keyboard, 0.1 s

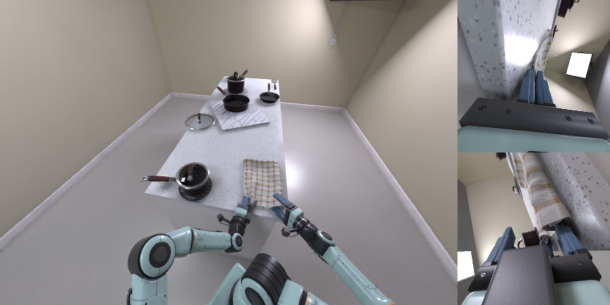R 223 669 355, -51 23 83, 6 97 -23, 78. L 86 706 390, 32 21 92, 8 -98 20, 7. Camera 1623, 0 69 72, 100 0 0

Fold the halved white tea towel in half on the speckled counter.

R> d3 e1 L> x7
